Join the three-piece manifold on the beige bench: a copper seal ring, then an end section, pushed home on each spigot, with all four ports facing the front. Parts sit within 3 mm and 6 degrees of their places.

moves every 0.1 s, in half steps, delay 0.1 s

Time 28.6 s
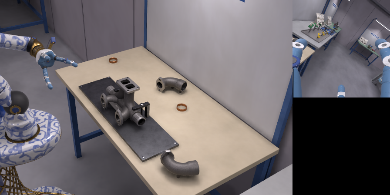C536 R410700572564507423423497436142t500418647i571541647m429541647e319666564

hold
R500494500
R500480500e500482500
R500464500e500464500
R501452498e498456499
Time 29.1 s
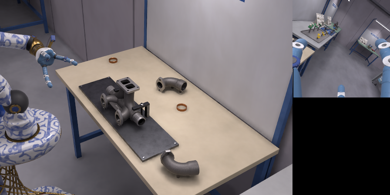C536 R410696572564507423423497436142t500418647i571541647m429541647e319663564

R501448498e497458498
R500452500e498458499
R499458502e500458500
R500468500e503456502
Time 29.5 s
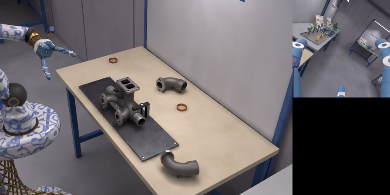C536 R410686572564507423423497436142t500418647i571541647m429541647e319654563

Re505468503
hold
hold
R500498500
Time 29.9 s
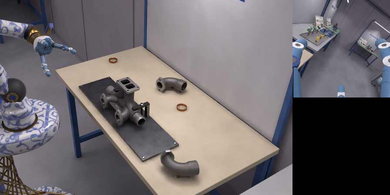C536 R410684572564507423423497436142t500418647i571541647m429541647e319650564

hold
hold
B503504504
B509512511
B515522519
